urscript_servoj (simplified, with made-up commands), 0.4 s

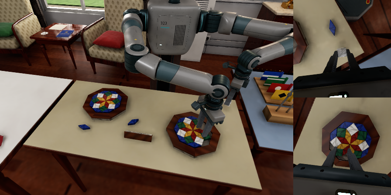R joints 89 -2 -94 67 -90 86 -36, 654 112 64, 1 0 -100, -97 -26 -1, 41. L joints 94 63 -102 131 -95 82 -56, 450 309 60, 0 -1 -100, -82 57 0, 34. Torso joints 646. Base. Camera 1113 -145 695, -73 0 -68, -1 100 1
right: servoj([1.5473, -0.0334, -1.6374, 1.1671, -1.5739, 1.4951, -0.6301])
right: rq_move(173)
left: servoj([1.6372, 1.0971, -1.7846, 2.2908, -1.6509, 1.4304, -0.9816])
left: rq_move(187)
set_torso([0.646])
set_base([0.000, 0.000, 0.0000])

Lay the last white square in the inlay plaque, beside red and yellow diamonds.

right: servoj([1.5634, 0.2325, -1.6390, 1.5129, -1.5780, 1.4966, -0.5168])
left: servoj([1.6462, 0.9175, -1.7463, 2.1555, -1.6013, 1.4472, -0.9119])
left: rq_move(207)
set_base([0.000, 0.000, -0.0001])
